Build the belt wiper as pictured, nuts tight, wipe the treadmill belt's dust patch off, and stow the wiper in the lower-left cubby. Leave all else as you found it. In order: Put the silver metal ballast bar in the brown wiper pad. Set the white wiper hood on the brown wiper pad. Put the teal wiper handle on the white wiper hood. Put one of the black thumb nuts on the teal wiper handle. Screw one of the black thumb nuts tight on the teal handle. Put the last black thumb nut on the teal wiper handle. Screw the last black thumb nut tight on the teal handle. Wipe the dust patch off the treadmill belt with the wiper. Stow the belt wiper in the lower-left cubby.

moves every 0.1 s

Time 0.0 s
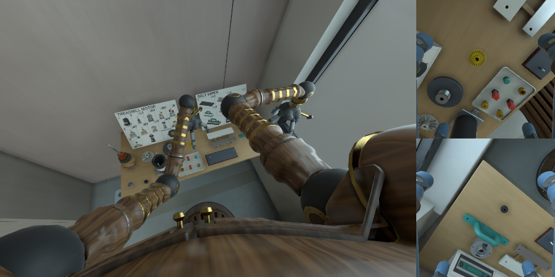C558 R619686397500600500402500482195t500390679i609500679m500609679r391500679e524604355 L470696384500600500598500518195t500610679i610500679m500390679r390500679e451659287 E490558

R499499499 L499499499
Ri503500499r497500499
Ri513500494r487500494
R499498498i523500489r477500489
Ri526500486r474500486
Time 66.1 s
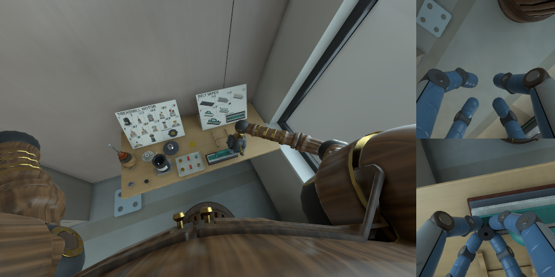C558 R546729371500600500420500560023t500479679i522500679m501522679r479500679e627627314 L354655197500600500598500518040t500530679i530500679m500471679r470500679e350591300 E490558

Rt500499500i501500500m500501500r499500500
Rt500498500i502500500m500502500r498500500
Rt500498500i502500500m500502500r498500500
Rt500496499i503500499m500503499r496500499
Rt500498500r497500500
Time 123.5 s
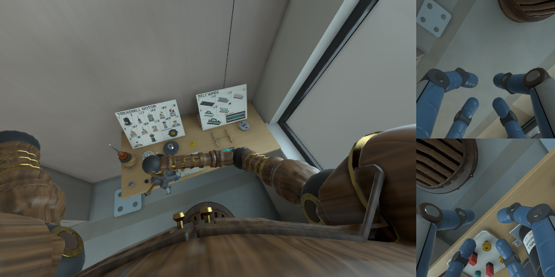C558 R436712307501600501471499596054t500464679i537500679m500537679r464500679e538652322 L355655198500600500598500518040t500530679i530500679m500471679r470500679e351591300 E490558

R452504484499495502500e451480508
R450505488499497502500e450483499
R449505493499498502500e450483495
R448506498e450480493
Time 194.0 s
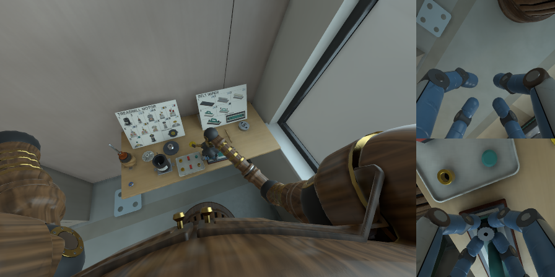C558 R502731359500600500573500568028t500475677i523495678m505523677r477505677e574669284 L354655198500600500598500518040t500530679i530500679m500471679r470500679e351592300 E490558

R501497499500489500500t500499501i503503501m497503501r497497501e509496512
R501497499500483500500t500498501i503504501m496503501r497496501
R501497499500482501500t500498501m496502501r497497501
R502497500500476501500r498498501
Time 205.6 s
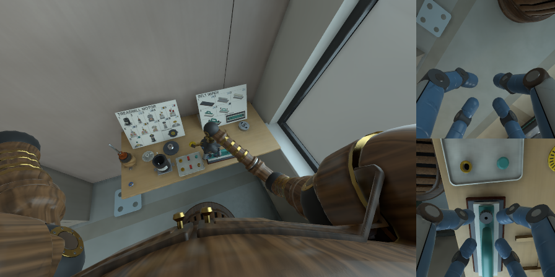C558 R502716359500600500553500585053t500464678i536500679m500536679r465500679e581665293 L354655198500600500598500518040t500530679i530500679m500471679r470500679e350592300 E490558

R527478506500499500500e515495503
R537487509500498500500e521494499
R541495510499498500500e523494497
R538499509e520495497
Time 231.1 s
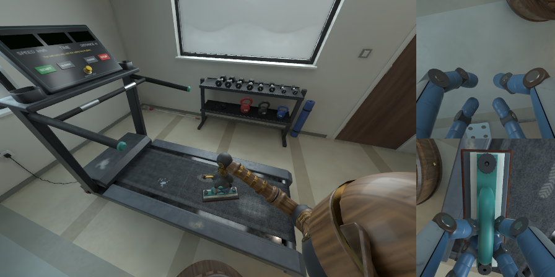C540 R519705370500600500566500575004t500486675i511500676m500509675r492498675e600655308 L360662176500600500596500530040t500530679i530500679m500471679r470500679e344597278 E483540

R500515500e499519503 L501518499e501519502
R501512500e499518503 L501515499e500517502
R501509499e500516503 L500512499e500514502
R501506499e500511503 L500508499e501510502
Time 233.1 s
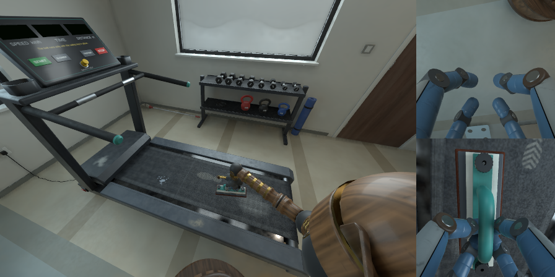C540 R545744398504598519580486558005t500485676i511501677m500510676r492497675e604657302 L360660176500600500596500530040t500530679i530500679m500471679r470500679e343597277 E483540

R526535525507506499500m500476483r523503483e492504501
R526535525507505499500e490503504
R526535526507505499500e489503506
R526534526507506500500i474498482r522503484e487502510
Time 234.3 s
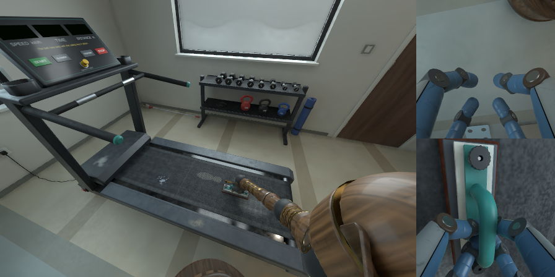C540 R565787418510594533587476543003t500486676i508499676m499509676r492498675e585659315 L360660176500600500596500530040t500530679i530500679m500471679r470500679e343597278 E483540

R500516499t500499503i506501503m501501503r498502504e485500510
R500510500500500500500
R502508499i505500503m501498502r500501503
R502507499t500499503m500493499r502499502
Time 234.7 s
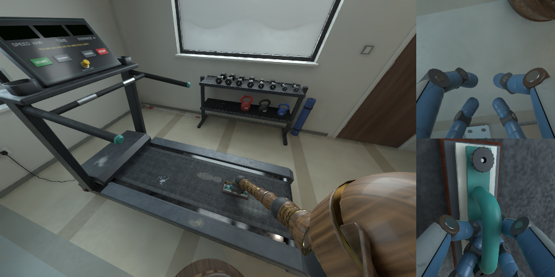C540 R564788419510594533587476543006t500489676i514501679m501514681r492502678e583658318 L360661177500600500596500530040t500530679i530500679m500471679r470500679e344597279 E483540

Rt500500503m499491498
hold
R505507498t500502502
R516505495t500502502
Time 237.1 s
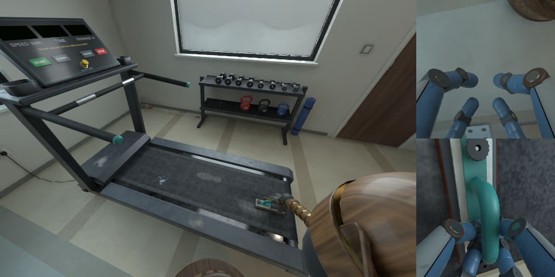C540 R631787383509594532588477542003t500489680i510499678m505512684r495501681e620653281 L359660177500600500596500530040t500530679i530500679m500471679r470500679e343597279 E483540

R448505508
R447505513
R447505514
R449504514e477513511
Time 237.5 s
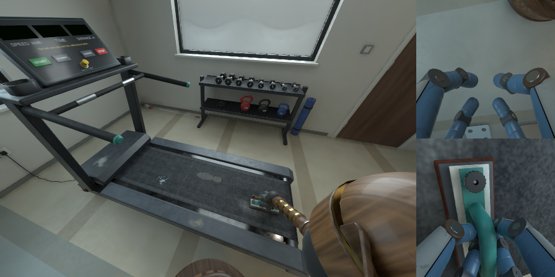C540 R611787388510594533587476543001t500490679i510499678m506511684r495503681e613659282 L359660177500600500596500530040t500530679i530500679m500471679r470500679e344597279 E483540

R447504515e477511516
R446504515e475511517
R445504515e473511517
R446504514e469513515
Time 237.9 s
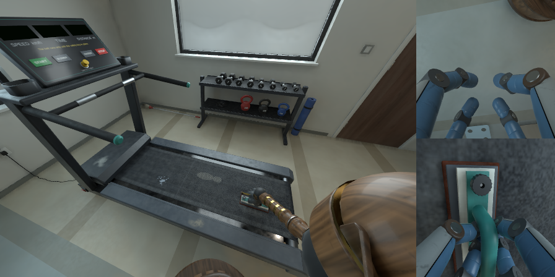C540 R591787395511594533587475543001t500491679i510499678m506511684r495503681e605663287 L359660177500600500596500530040t500530679i530500679m500471679r470500679e344597279 E483540

R447504514m494458472e469512515
R446504514e471508519
R446504513e472505521
R447504507e474505516
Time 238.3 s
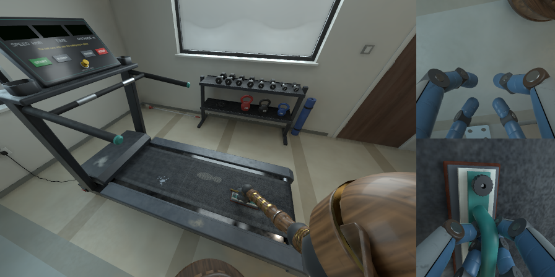C540 R571787401511594532587475543001t500491679i510500678m506512684r496504681e594666294 L359661177500600500596500530040t500530679i530500679m500471679r470500679e344597278 E483540

R449504498e478507508
R460503481e494505495
R475503464r534496476e514500486
R503503461e526495482
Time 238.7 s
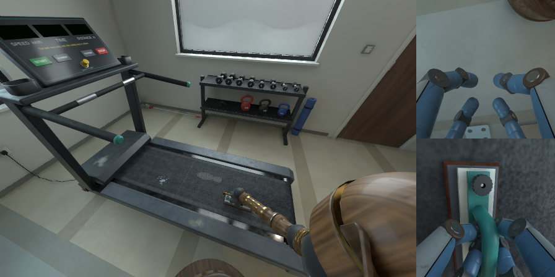C540 R558787392510594533587475543001t500491679i510499678m507511684r496503681e593667292 L360660177500600500596500530040t500530679i530500679m500471679r470500679e344597278 E483540

R528504468e532490484
R544504476e532489487
R549504481e529489487
R550504483e527489487
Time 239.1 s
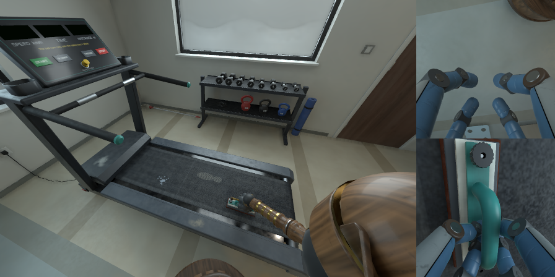C540 R574787383510594533587476543001t500490679i510499678m507511684r496502681e606662285 L360660177500600500596500530040t500530679i530500679m500471679r470500679e344597278 E483540

R553504483e526488488
R554504484e525487489
R554504484e523486490
R553504483e522486491
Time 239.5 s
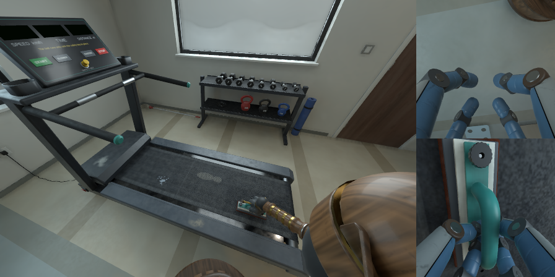C540 R595787377510594533587476543001t500490679i510499678m507511684r496503681e617657279 L360660177500600500596500530040t500530679i530500679m500471679r470500679e344597278 E483540

R553504483e521486492
R554504483e521486493
R554504483e519486494
R553504483e518486496
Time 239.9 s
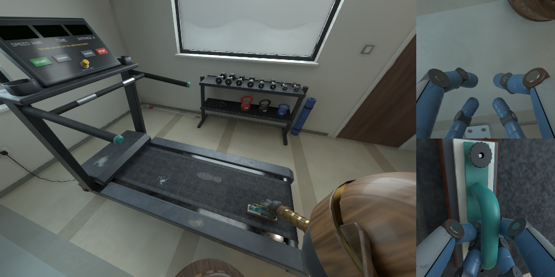C540 R614787371509594533587476543001t500490679i510499678m507511684r496502681e626650275 L359660177500600500596500530040t500530679i530500679m500471679r470500679e344597279 E483540

R554504483e517485498
R551504484e515486501
R544504486e512488503
R530504490e507493503
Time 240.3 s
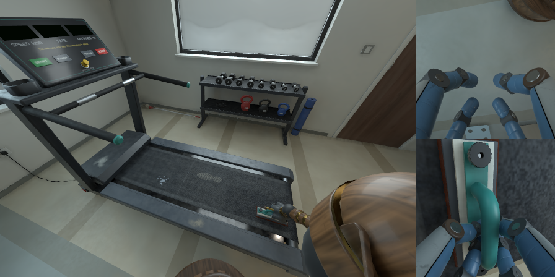C540 R632787366510594533587476543001t500490679i510499678m507511684r496503681e633644274 L359661177500600500596500530040t500530679i530500679m500471679r470500679e344597279 E483540

R515504494e502499503
Re499502502
hold
hold
R502500497
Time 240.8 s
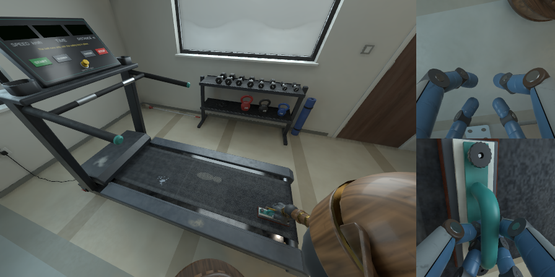C540 R633787365510594533587476543001t500490679i510499678m507511684r496503681e634643274 L359660177500600500596500530040t500530679i530500679m500471679r470500679e344597279 E483540

R500496498
R494493501
R489493503
R490489502
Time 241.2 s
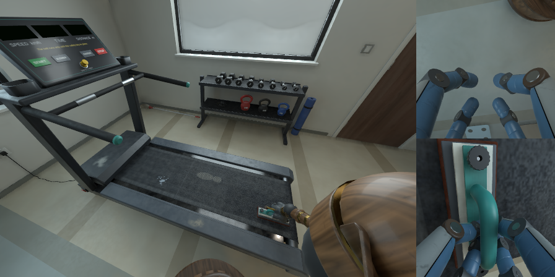C540 R630786365510594533587476543001t500490679i510499678m506511684r495503681e633643272 L359660177500600500596500530040t500530679i530500679m500471679r470500679e343597278 E483540

R494482501e508492494
R499474501e513487493
R500470500e515484492
R498459499e521475494
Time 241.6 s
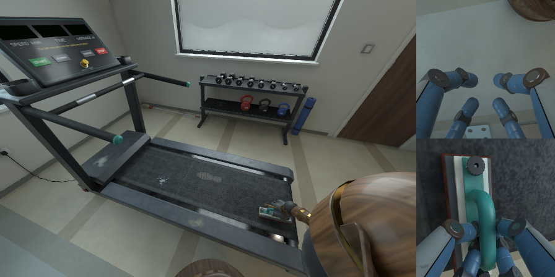C540 R629777366510594533587476543001t500490679i510499678m506511684r495502681e637639269 L359660177500600500596500530040t500530679i530500679m500471679r470500679e343597278 E483540

R495450499500498500500e527464498
R485451500501495501500e525464502
R473458501502491502500e520469504
R463464501502488502500e518469514
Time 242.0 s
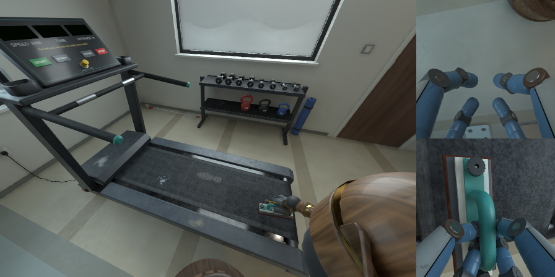C540 R622758366507593535584475549001t500490679i510499678m506511684r495502681e647625267 L359660177500600500596500530040t500530679i530500679m500471679r470500679e343597278 E483540

R459467500503487501500e514472518
R457469500503486501500e510478512
R458469501503486502500e506484510
R458469501503486502500e506484511
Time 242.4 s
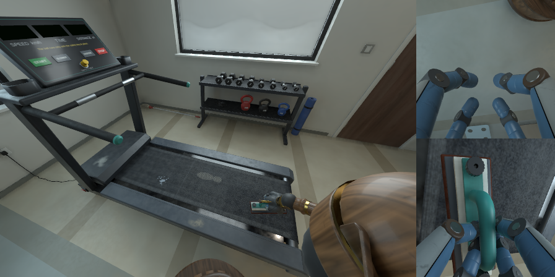C540 R604745367498592540573474563001t500490679i510499678m506511684r495502681e652616272 L359660177500600500596500530040t500530679i530500679m500471679r470500679e343597278 E483540

R458469501503486501500
R458470501503486501500
R458469502503486502500
R457469501503485502500e502484522
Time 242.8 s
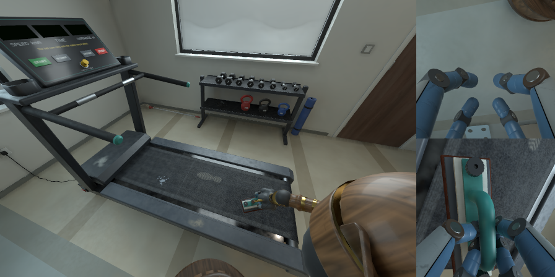C540 R585732368488590543558472576001t500490679i510499678m506511684r495502681e654610277 L359660177500600500596500530040t500530679i530500679m500471679r470500679e343597278 E483540

R458470501503486501500e502484523
R458470501503486501500
R458469501503486502500
R458469501503486502500
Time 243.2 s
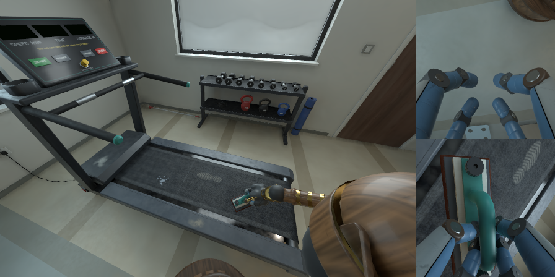C540 R566720368478588543541469586001t500490679i510499678m506511684r495502681e654604286 L359660177500600500596500530040t500530679i530500679m500471679r470500679e343597278 E483540

R458469501503486501500e495485531
R459469501503486501500e494488529
R458470501503486502500e492491527
R459470501503486502500e491488530
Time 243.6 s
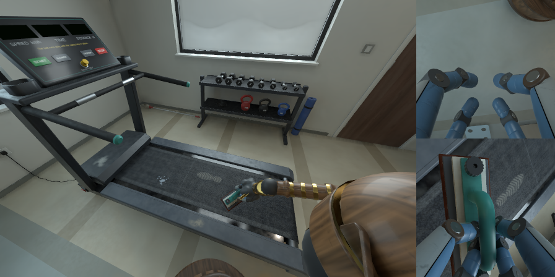C540 R547707369467585541523465591001t500490679i510499678m506511684r495502681e652600298 L359660177500600500596500530040t500530679i530500679m500471679r470500679e343597278 E483540

R459469501503486501500e489484535
R458469501503486501500e487484536
R459470501503487501500e485481538
R464473501503488502500e485482533
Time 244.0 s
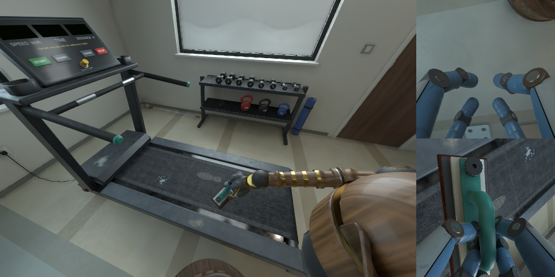C540 R528695370458583537504461592001t500490679i510499678m506511684r495502681e647593314 L359660176500600500596500530040t500530679i530500679m500471679r470500679e343597278 E483540

R471477500502490502500e486484527
R483485500501494501500e491489517
R494493499e495495508
Re499497502
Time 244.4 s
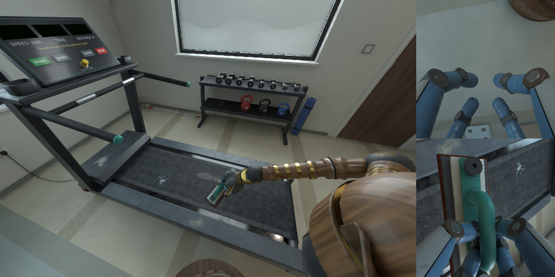C540 R519689370454582534495460592001t500490679i510499678m506511684r495502681e643589321 L360660176500600500596500530040t500530679i530500679m500471679r470500679e343597278 E483540

hold
hold
hold
hold
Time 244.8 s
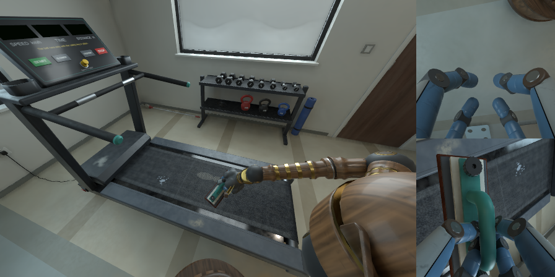C540 R519689370454582534495460591001t500490679i510499678m506511684r495502681e643588321 L359660176500600500596500530040t500530679i530500679m500471679r470500679e343597278 E483540

R500497499t500523485
hold
hold
hold
B499501502
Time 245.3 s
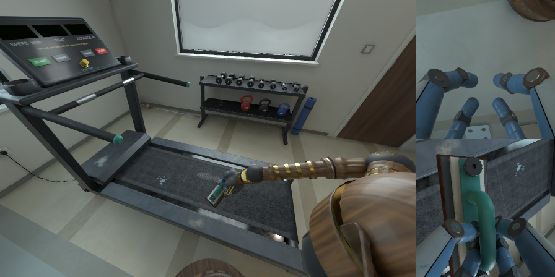C540 R519689370454582534495460591001t500490679i510499678m506511684r495502681e643589321 L359660176500600500596500530040t500530679i530500679m500471679r470500679e343597278 E483540

Ri471501480 B497502506
R500496498501500500500 B494504512
R500496498 B491507518
B488510525
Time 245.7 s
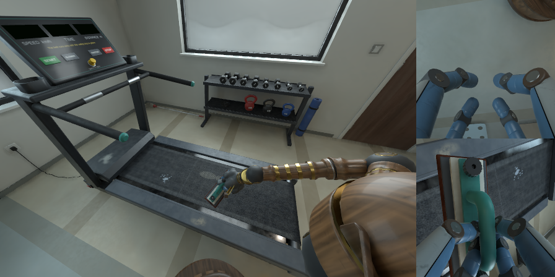C540 R519689370454582534496459591001t500490679i510499678m506511684r495502681e643589320 L359660176500600500596500530040t500530679i530500679m500471679r470500679e343597277 E483540

B485512531
B482513537
B479515543
Rr534498476 B476517549
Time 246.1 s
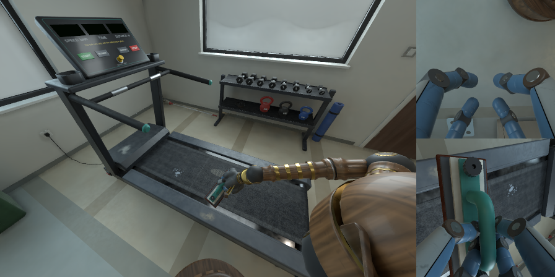C540 R519689370454582534495459591001t500490679i510499678m506511684r495502681e643589320 L359660176500600500596500530040t500530679i530500679m500471679r470500679e343597277 E483540

B473519554
B470521559
B468522563
B467523567
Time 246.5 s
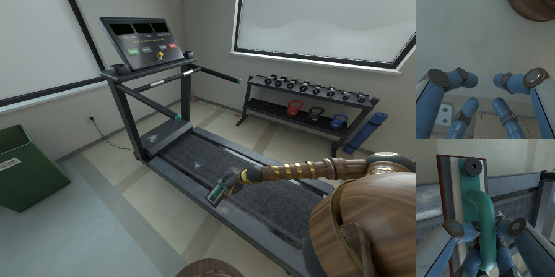C540 R519689370454582534495459591001t500490679i510499678m506511684r495502681e644589320 L360660176500600500596500530040t500530679i530500679m500471679r470500679e343597277 E483540

B465524571
B463525574
B461526577
B460527579
